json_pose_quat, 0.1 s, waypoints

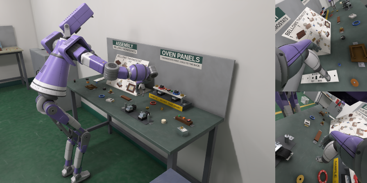R 407 -470 892, 0 2 -100, 2 100 2, 37, tips 15 21 124, 24 73 125, 6 73 125, -10 40 66. L 430 205 952, 0 0 -100, -50 86 0, 96, tips 15 12 123, 24 -105 124, 6 -106 125, -10 -40 66. Base. Camera -551 -1564 1493, 60 71 -37, 76 -65 0
{"right": {"position": [0.407, -0.470, 0.892], "rotation": [0.002, 0.008, 1.000, 0.008], "gripper": 0.037, "thumb": [0.015, 0.021, 0.124], "index": [0.024, 0.073, 0.125], "middle": [0.006, 0.073, 0.125], "ring": [-0.010, 0.040, 0.066]}, "left": {"position": [0.430, 0.205, 0.952], "rotation": [0.000, -0.261, 0.965, -0.001], "gripper": 0.096, "thumb": [0.015, 0.012, 0.123], "index": [0.024, -0.105, 0.124], "middle": [0.006, -0.106, 0.125], "ring": [-0.010, -0.040, 0.066]}, "base": [0.000, 0.000, 0.000]}

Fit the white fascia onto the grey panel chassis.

{"right": {"position": [0.407, -0.471, 0.892], "gripper": 0.038, "thumb": [0.015, 0.020, 0.124]}, "left": {"rotation": [-0.001, -0.263, 0.965, 0.000], "index": [0.023, -0.106, 0.124], "middle": [0.005, -0.106, 0.125], "ring": [-0.010, -0.041, 0.066]}, "base": [0.006, 0.008, 0.000]}
